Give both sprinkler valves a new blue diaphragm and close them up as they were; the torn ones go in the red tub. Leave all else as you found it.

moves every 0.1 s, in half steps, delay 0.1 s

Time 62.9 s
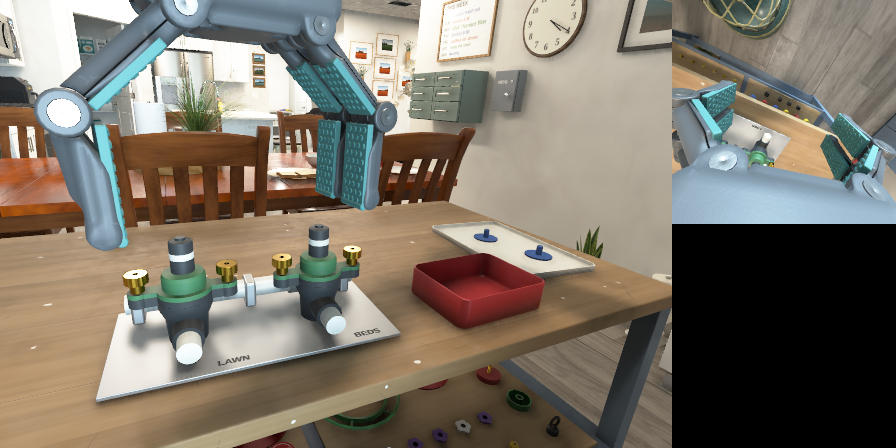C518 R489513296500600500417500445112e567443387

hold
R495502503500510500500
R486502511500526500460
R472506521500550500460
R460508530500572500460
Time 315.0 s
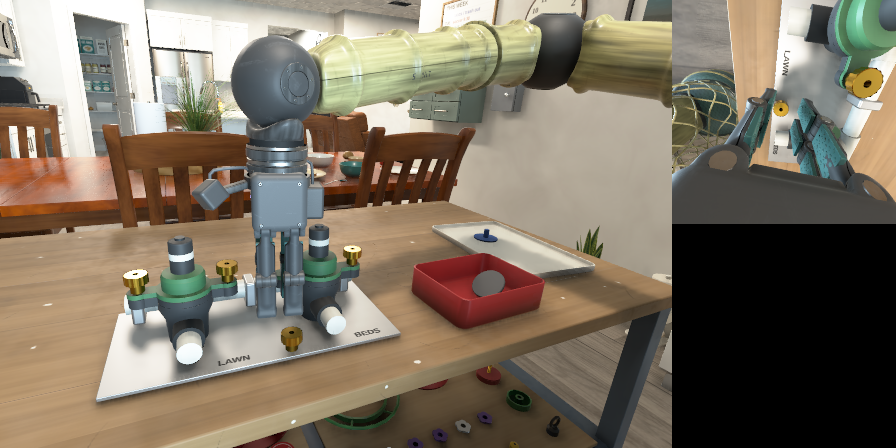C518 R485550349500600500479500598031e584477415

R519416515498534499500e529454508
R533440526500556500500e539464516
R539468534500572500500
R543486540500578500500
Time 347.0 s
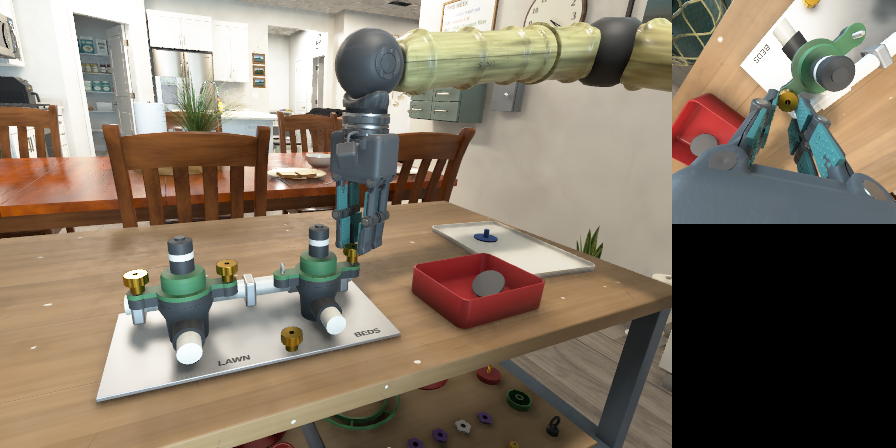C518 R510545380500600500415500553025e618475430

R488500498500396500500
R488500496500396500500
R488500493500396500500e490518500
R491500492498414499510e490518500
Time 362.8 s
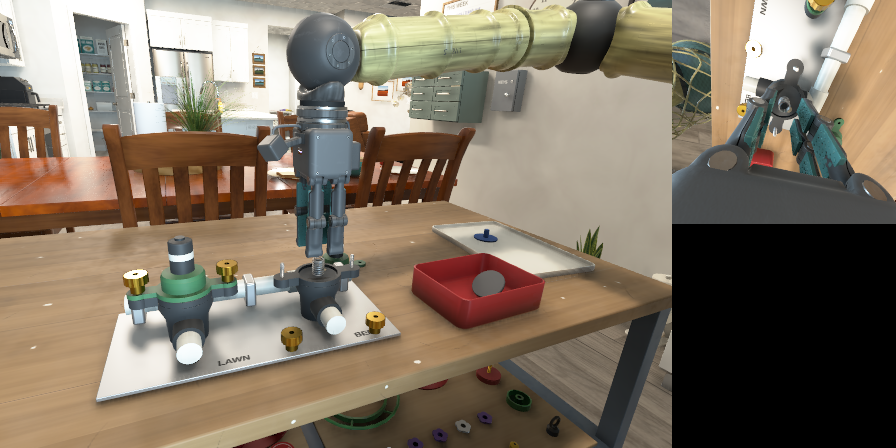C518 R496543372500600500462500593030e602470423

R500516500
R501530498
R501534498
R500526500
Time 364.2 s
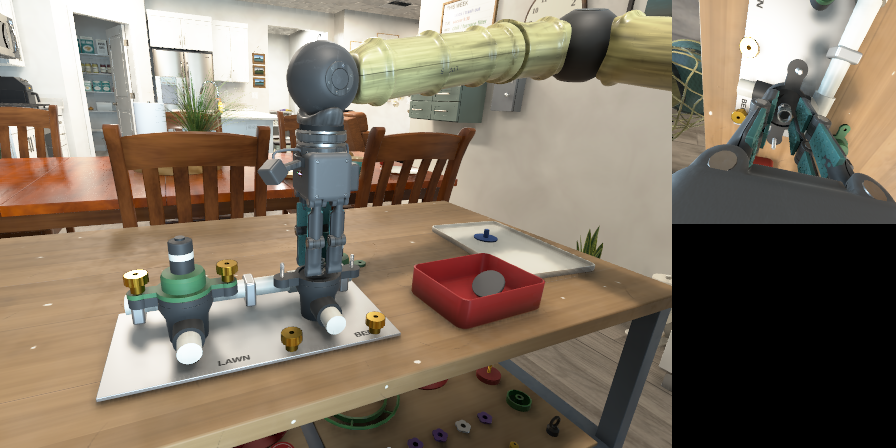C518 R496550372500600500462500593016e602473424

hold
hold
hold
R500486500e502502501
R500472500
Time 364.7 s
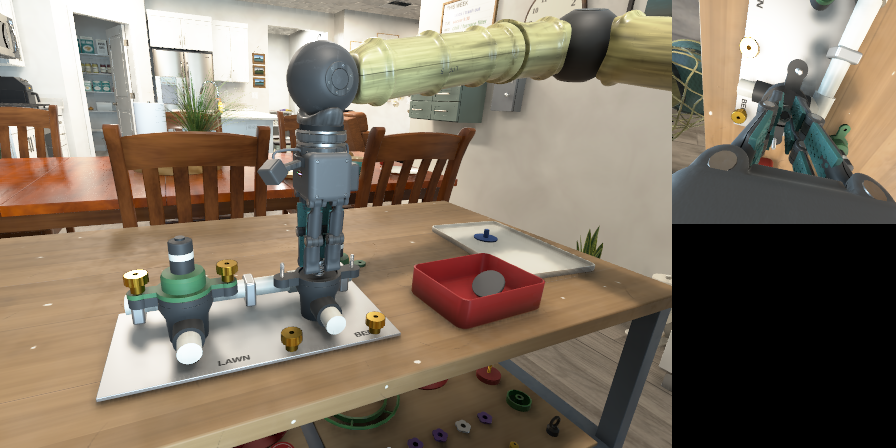C518 R496550372500600500462500593014e602473424

R500464500
R498466496
R487476482500496500500
R472488465498492499500
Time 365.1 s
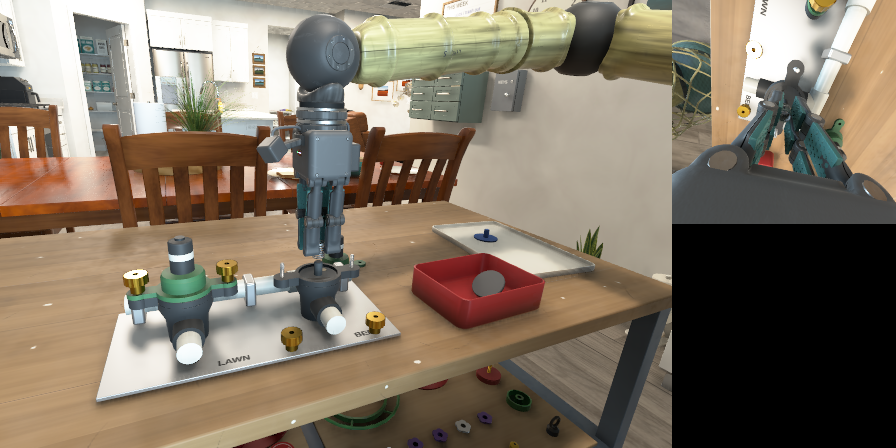C518 R495543371500600500462500592014e602471424

R457502445498486499500
R446512430500484500500
R444522423502482501500
R444528426500482503500
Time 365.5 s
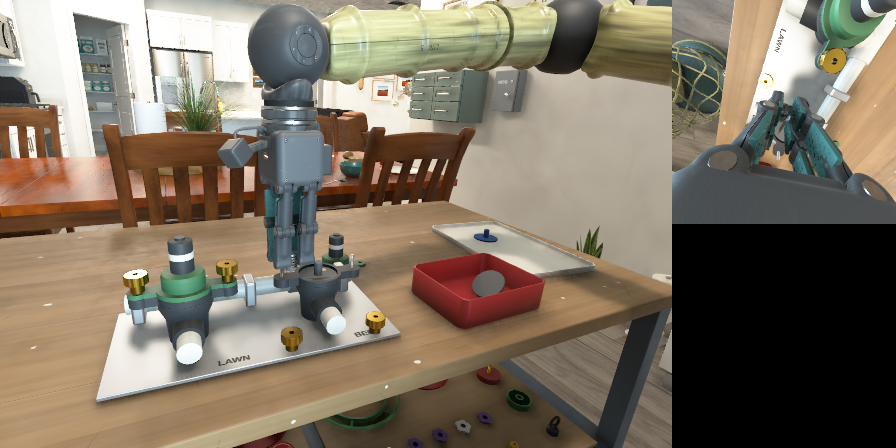C518 R486544358501600500453500588014e591471418

R452542435499486502500e436534464
R464556453500490500500
R480570474500494500500
R493572492
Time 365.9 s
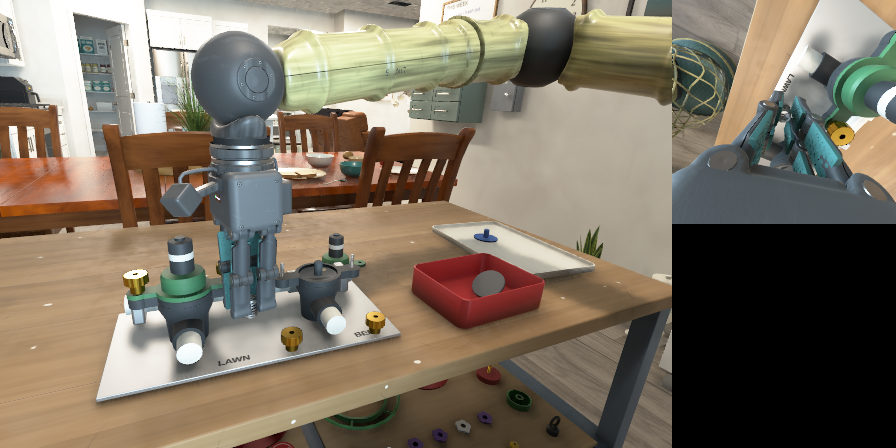C518 R476554346501600500444500583014e577477410

R501558498
R502538501
R501518498
hold
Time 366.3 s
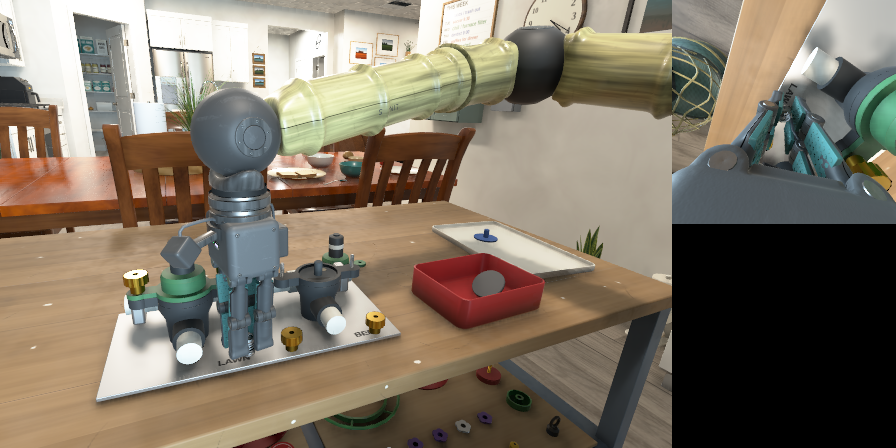C518 R476566346501600500444501583014e575483409

R500500500
hold
R500500500500500500516
hold
R500498500
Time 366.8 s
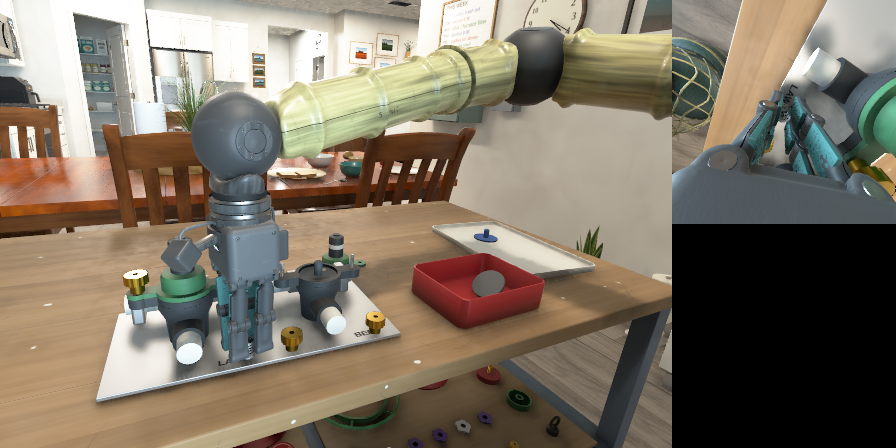C518 R476566346500600500444500583020e575484409

hold
R500496500
R500484500
R500468500
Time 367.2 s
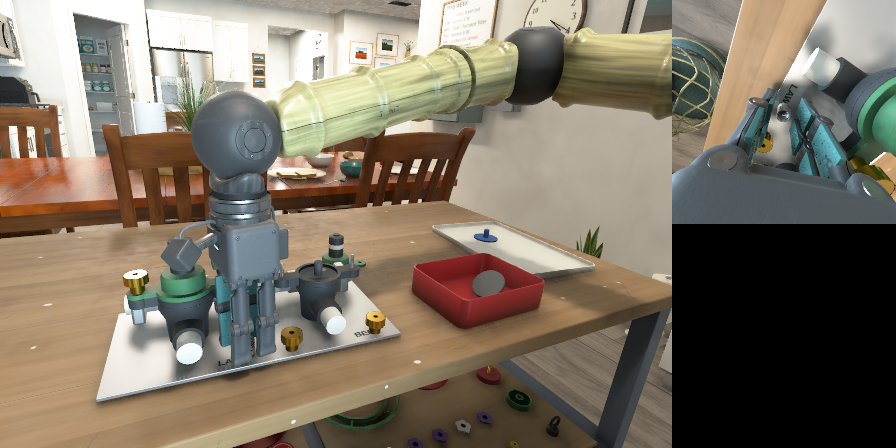C518 R476566346500600500444500583030e575483409

R502446504
R508430512500502500496
R520424529500508500500
R532428546500512500500e553464530
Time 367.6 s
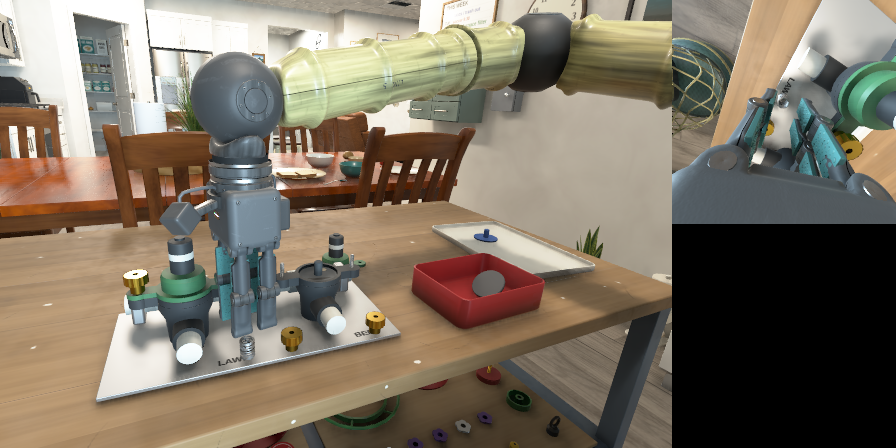C518 R476555347500600500444500583030e577477410

R542442565500516500500e561476536
R549458573500518500500
R547470572500518500500
R542480562501514498500
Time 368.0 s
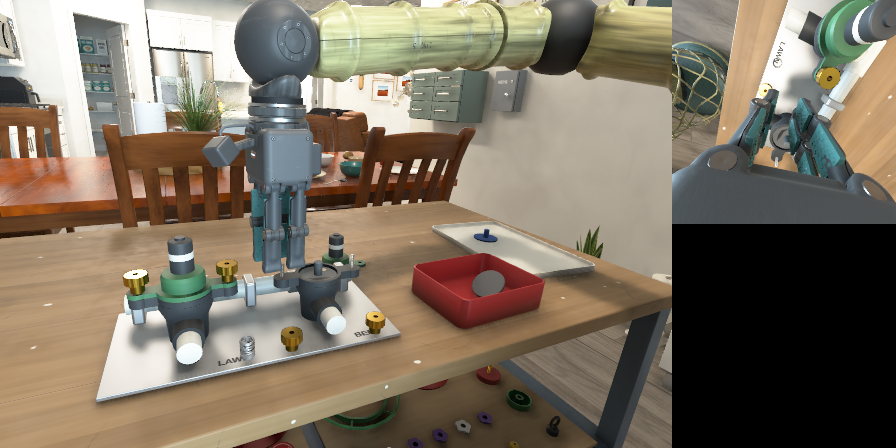C518 R485542360499600500454500589026e590471417

R529494544500510497500
R517510527498506499500
R507522511500504500500
R503526503
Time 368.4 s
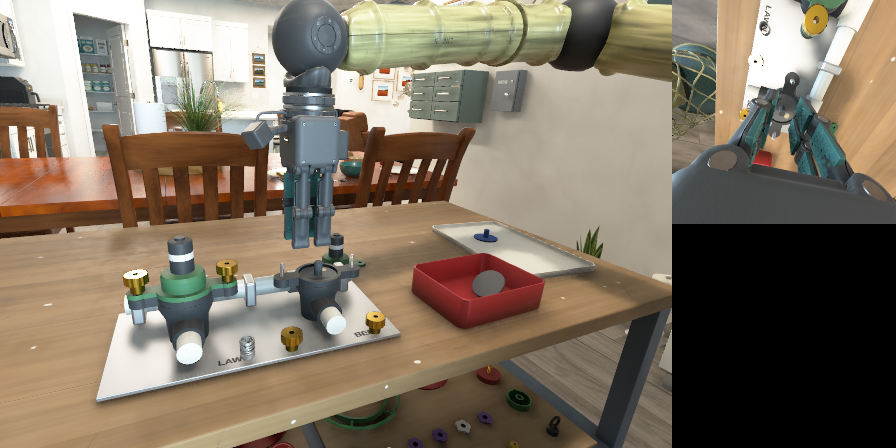C518 R492540370500600499461500592026e599470422

R498516499
R498506499
hold
hold
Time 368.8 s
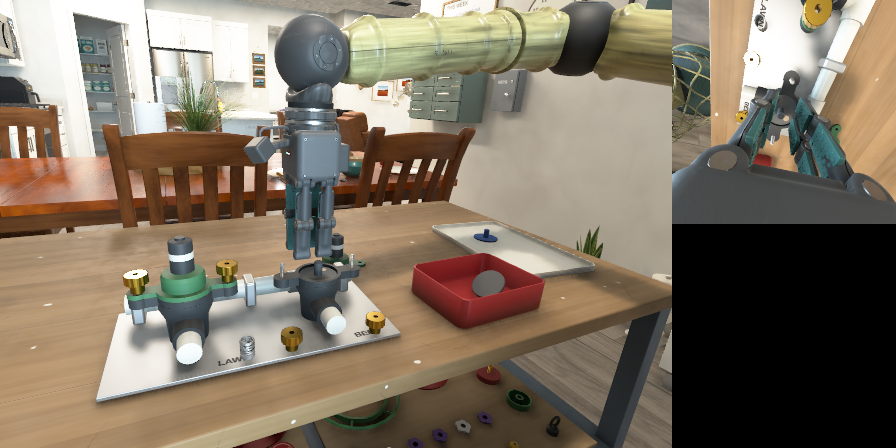C518 R492544370500600500462500593026e599471422

hold
R500516500
R500530500
R500534500
R500526500
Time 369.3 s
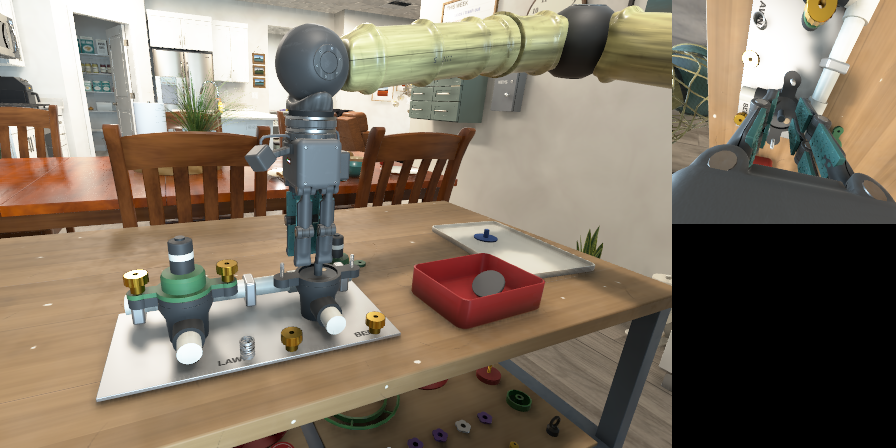C518 R492547370500600500462500593026e599473422

R501514498
hold
hold
R498500499500500500483
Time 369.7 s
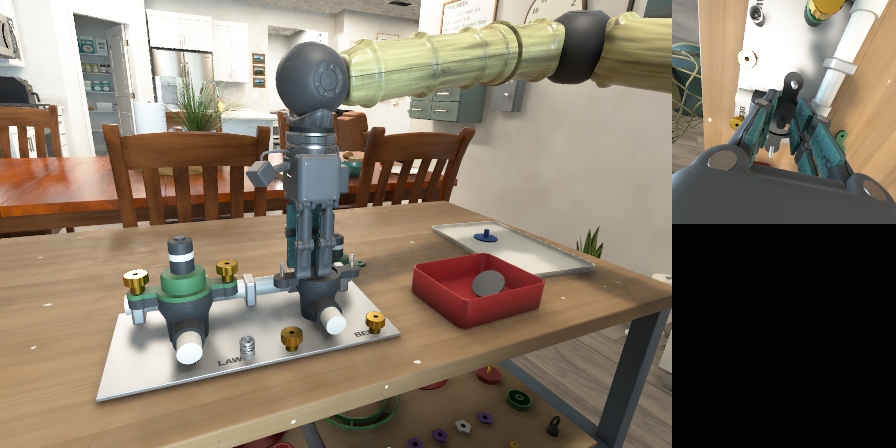C518 R492551370500600500462500593026e599474423

hold
R500500500
hold
hold
hold
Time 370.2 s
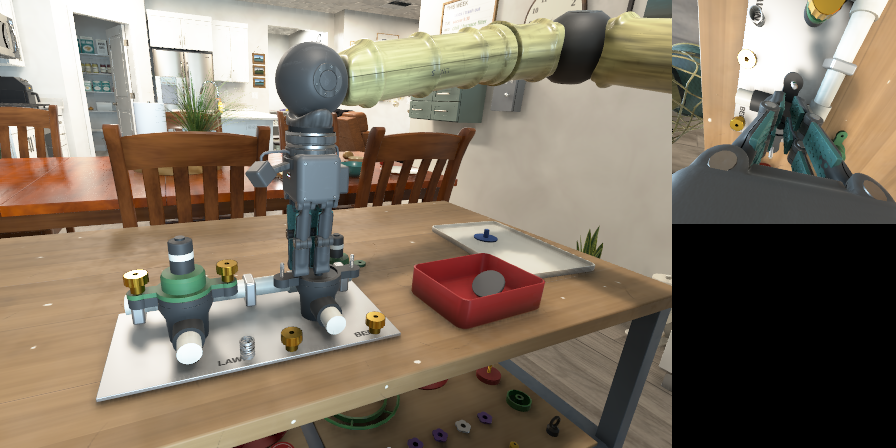C518 R492551370500600500462500593011e599474423

R500486500
R500468500
R506448499e508478499
R516438503e520472504
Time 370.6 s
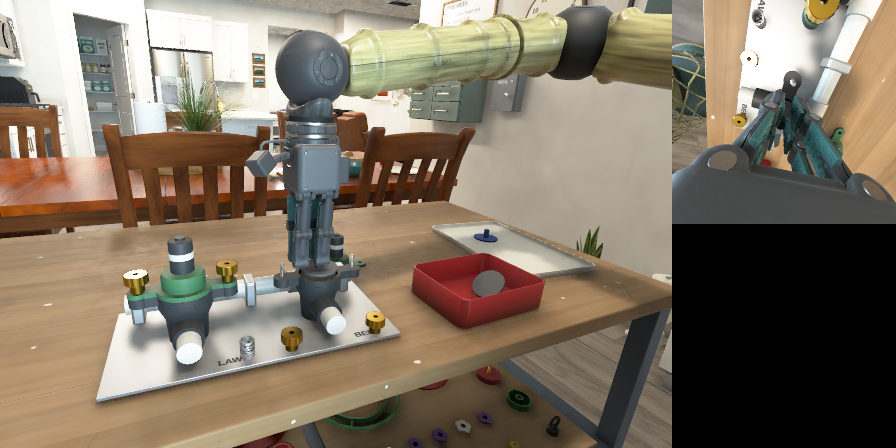C518 R492547370500600500462500593011e599473422

R540448511e541474513
R564466516e560478521
R586492521e577494529
R596512524e587504532
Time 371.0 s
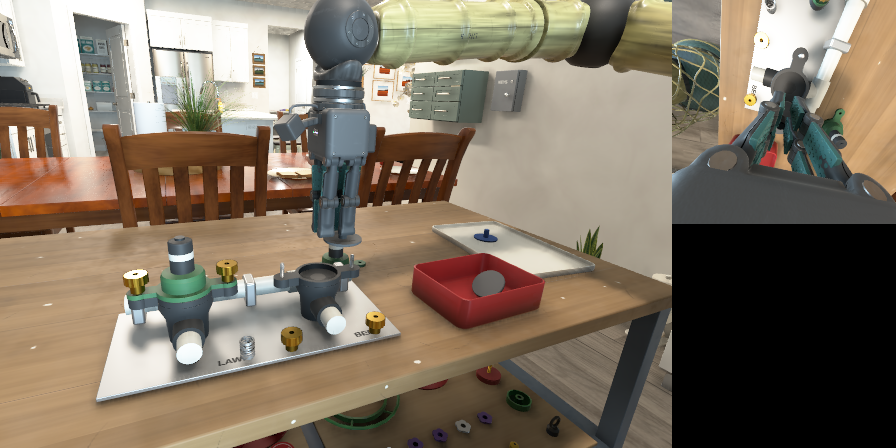C518 R503537373499600500462500593011e608467425

R601524525e593510531
R601526525e594512527
R599526524e596514524
R601526525e596514518
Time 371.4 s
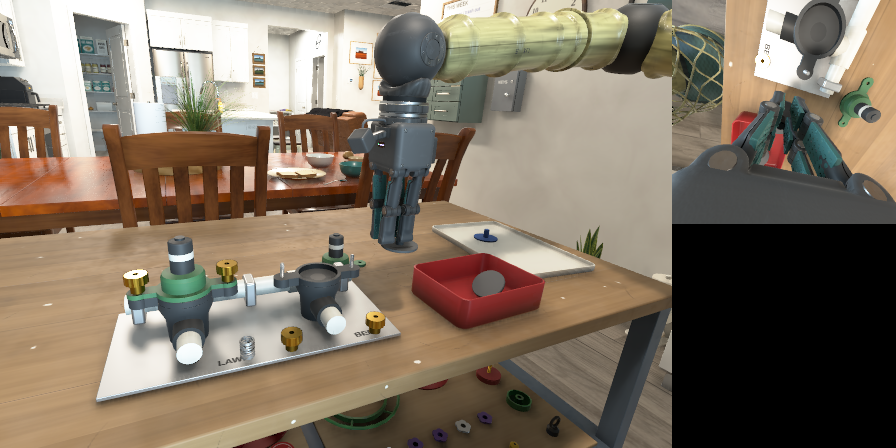C518 R524542378499600500462500593011e628469432

R598526525e594516514
R592526523e592514510
R573524518e570518505
R551522510
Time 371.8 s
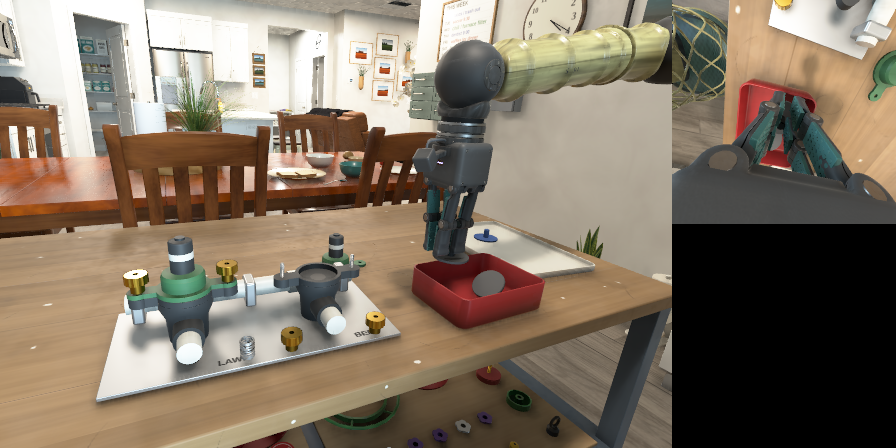C518 R545548383499600500462500593011e649472435

R525526505
R506526502
R500516500
hold
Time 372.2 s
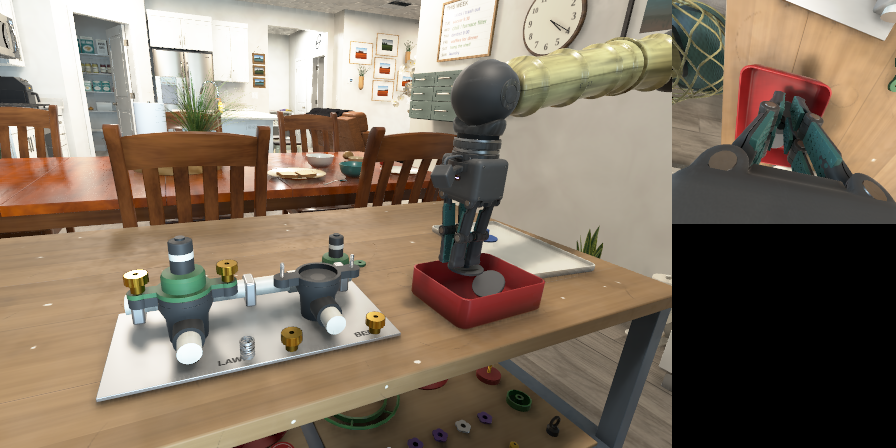C518 R549553384499600500462500593011e656475436

R498500499501500498500
R498500499
hold
hold
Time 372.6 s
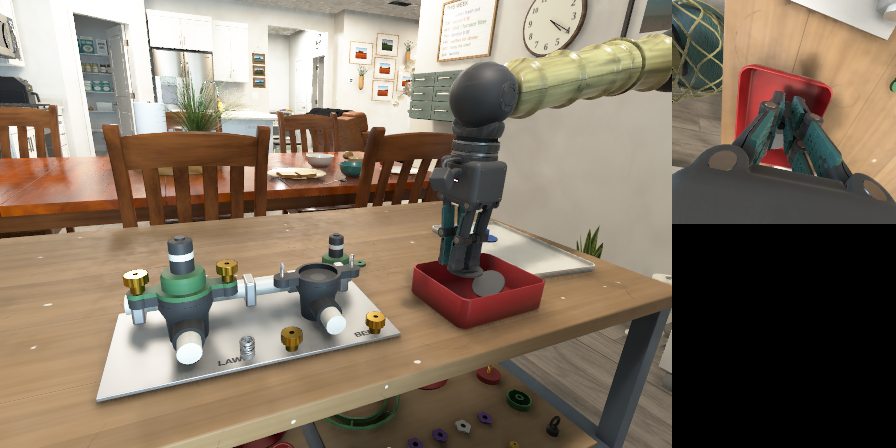C518 R549553384500600500462500593011e655475436

R500514500
R500532500
R500548500
R500552500
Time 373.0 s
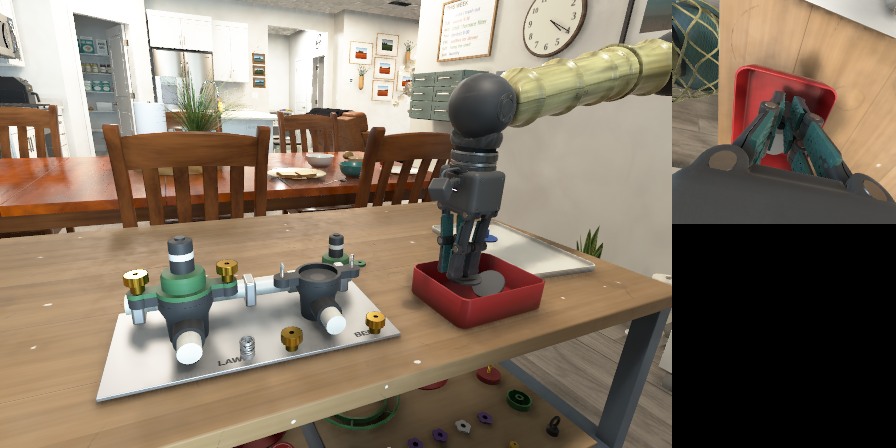C518 R549558384500600500462500593011e655477436

R501544498
R498530499e497524503
R498514499
hold
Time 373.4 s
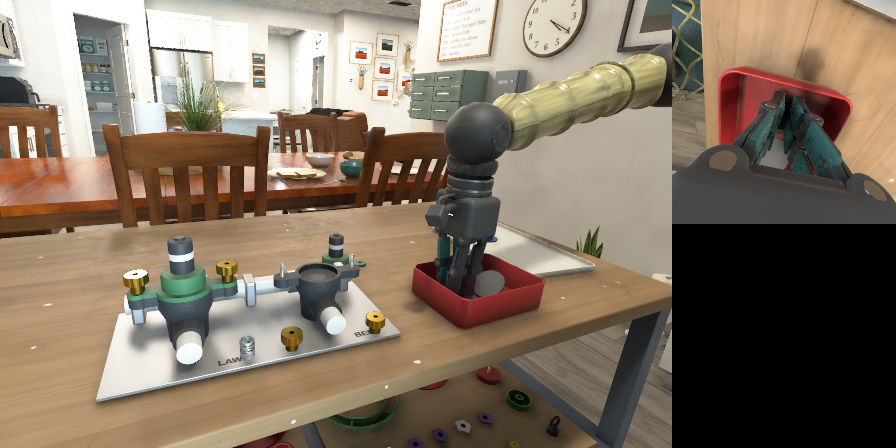C518 R549566384500600500462500593011e653482437

hold
R500498500499500502513
R500500500
R500500500500500500500
hold
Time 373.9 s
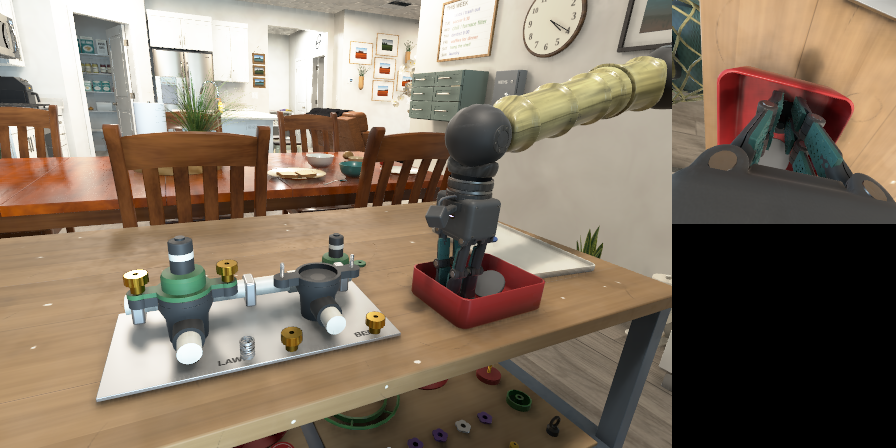C518 R549566384500600500462500593023e654483437

R500496500
R500482500
R502464504
R512454520
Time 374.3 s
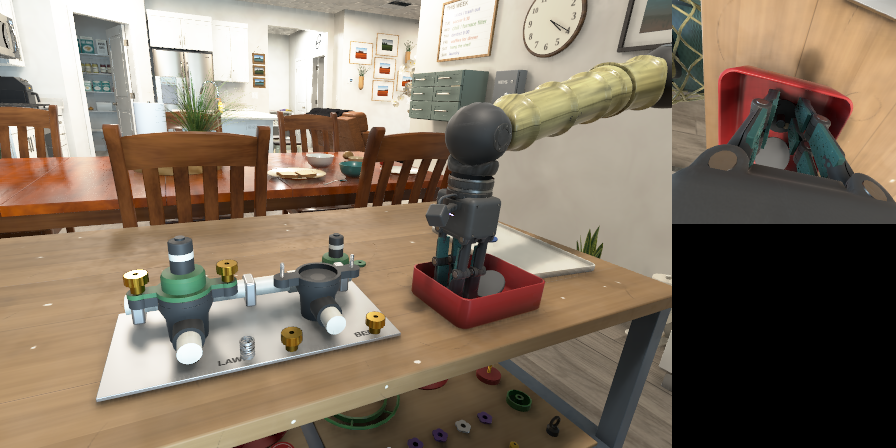C518 R549565384500600500462500593024e654482437

R524452543500500500503
R540466568500500500503
R550482587e587504494
R554492592e589514492
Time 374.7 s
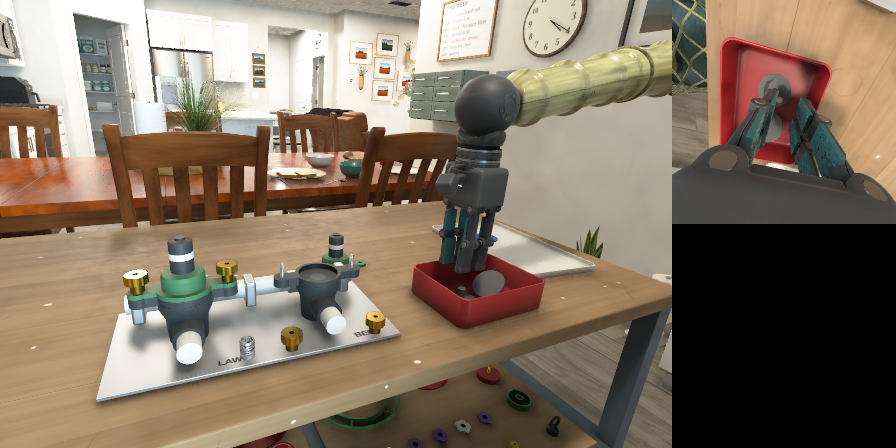C518 R554556393499600500462500593027e665477436

R554496592
R553498594
R554498595
R554498595e565508483
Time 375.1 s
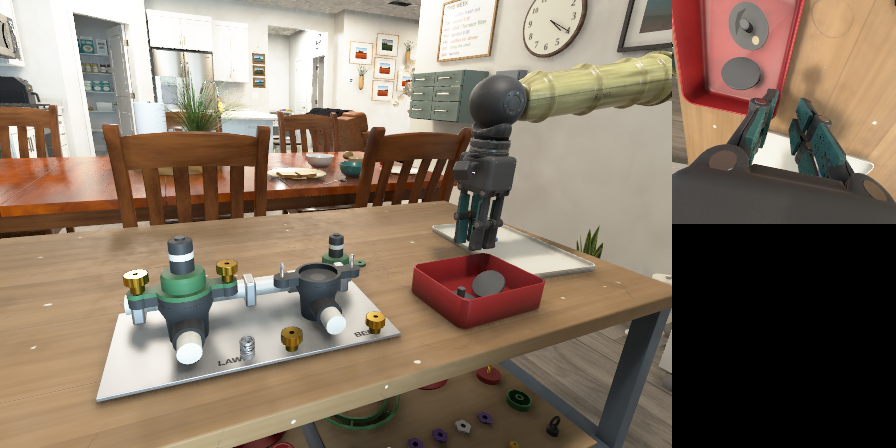C518 R566555413499600500462500593027e683479434

R554496595e562512483
R553496594e557512484
R553496594e548510485
R553498594
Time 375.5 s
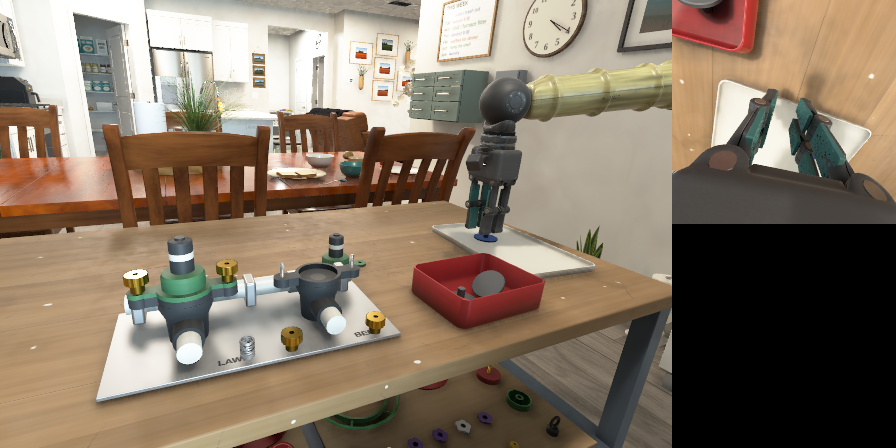C518 R578554434499600499462500593027e697481430

R554498592
R552500588
R547502582
R533508560
